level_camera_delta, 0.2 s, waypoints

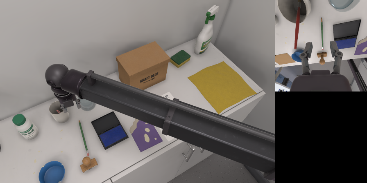R -248 735 441, -1 100 0, 93 1 36, 40. Camera 883, 0 82 58, 100 0 0

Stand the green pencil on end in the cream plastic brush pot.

R500530500500502500500
